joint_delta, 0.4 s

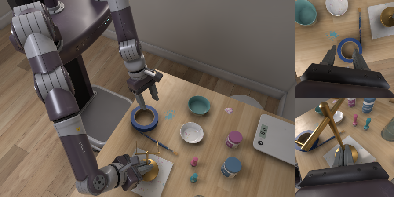R joints 37 66 40 22 -126 -72 -125, 566 -359 826, 40 67 -63, 86 -50 1, 7. L joints -44 23 67 45 -22 25 -137, 462 -144 859, 37 -13 -92, -33 -94 0, 53. Torso joints 697. Camera 698 -604 1610, -27 51 -82, 89 46 0

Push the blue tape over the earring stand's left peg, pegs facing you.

R509603413456485459509493 L419612399447560601521500
